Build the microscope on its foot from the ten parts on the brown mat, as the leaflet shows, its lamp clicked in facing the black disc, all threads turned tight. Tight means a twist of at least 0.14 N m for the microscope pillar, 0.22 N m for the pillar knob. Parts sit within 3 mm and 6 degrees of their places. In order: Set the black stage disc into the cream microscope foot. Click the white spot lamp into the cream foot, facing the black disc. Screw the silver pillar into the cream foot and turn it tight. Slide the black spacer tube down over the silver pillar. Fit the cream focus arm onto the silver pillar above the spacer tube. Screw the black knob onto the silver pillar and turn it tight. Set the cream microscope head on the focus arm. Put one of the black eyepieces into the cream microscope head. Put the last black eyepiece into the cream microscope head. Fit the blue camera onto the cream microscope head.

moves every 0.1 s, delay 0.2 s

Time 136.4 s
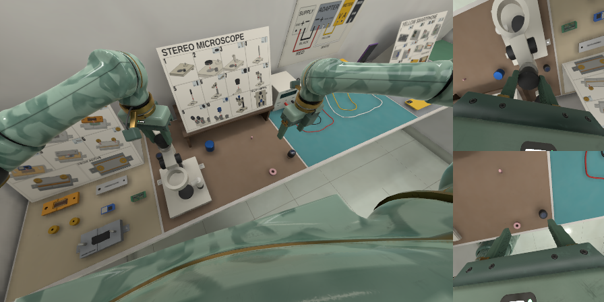C559 R561611335500600500591500541077e622540299 L455600315501600499403501524039e398557272

L500502499500554501500e508518499
L500502499501554501500
L501502499501555501500
L500502499501551501500
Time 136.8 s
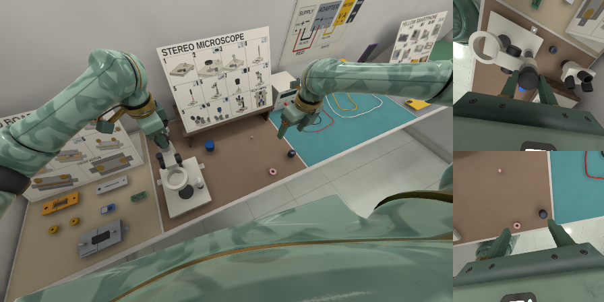C559 R561611335500600500591500541077e622540299 L455600315501600499451501587039e401564271

L500502499501531501500
L501502499501510501500
hold
hold
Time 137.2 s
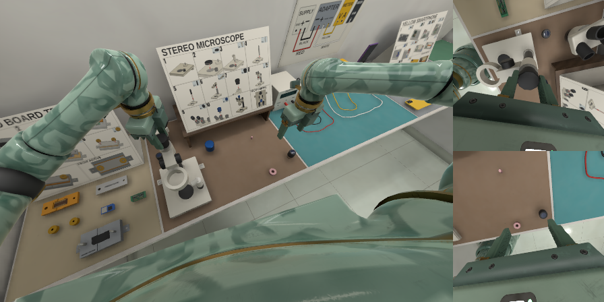C559 R561611335500600500591500541077e622540299 L454600315501600499508501600039e403569271

L500502499501476500512e498499499
L499502499501452500500
L499500500501444500500
L500498500501443500500e493484502
